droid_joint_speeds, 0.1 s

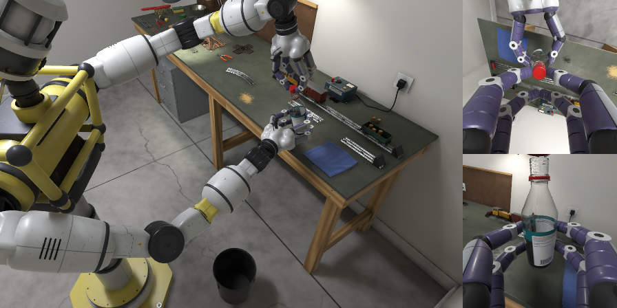R joints 57 -12 -53 54 -118 9 -127, 959 400 1011, 59 81 2, 79 -58 23, 65, tips 29 -45 234, 29 46 234, -29 47 234, -29 -46 234. L joints 103 34 -76 66 -100 100 168, 927 421 1185, 29 3 -96, -72 67 -19, 27, tips 29 25 235, 29 -28 235, -29 -10 228, -29 10 229. Torso joints 592. Camera 699 -719 1858, -3 72 -70, 100 4 -1

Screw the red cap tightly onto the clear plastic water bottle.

[-0.01, 0.00, 0.01, 0.01, -0.02, 0.01, 0.01, 0.75, 0.000, 0.000, 0.000, 0.000, 0.000, 0.000, 0.000, 0.000, 0.000, 0.000, 0.000, 0.000, -0.02, 0.01, 0.00, 0.01, -0.01, -0.02, 0.00, 0.94, 0.000, 0.000, 0.000, 0.000, 0.000, 0.000, 0.000, 0.000, 0.000, 0.000, 0.000, 0.000, 0.000]
